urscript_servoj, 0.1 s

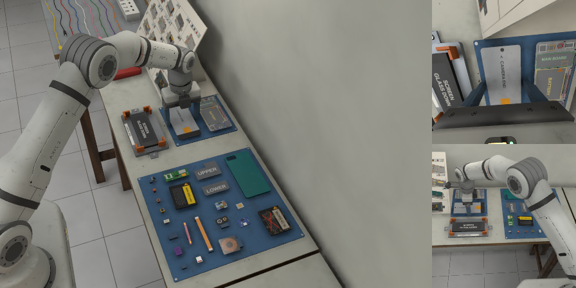R joints -39 52 74 0 55 -52, 570 417 16, -1 -1 -100, 100 3 -1, 84. Torso joints 440. Camera 291 -598 965, 26 66 -71, 94 -35 2
servoj([-0.6870, 0.9056, 1.2859, -0.0045, 0.9619, -0.9136])
rq_move(60)
set_torso([0.440])

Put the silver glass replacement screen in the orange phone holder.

servoj([-0.6873, 0.9061, 1.2849, -0.0046, 0.9626, -0.9134])
rq_move(104)
